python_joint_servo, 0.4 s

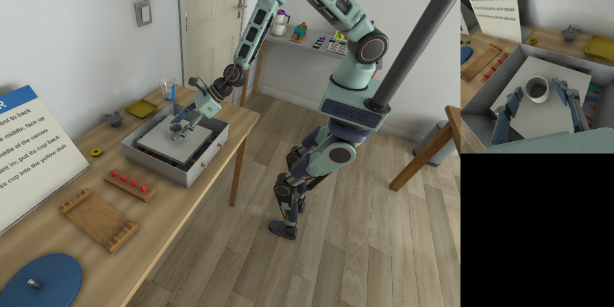R joints -24 54 27 103 -145 25 -49, 531 474 97, 53 47 -70, 66 -75 0, 76. Torso joints 408. Base. Camera 107 1002 641, 26 -66 -70, -89 -44 9
arm.servo_j([-0.413, 0.938, 0.466, 1.791, -2.525, 0.429, -0.861])
arm.gripper.move(0.076)
torso.move(0.408)
base.move(0.000, 0.000, 0.000)

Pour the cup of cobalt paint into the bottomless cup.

arm.servo_j([-0.322, 0.832, 0.495, 1.932, -2.536, 0.554, -0.777])
arm.gripper.move(0.100)
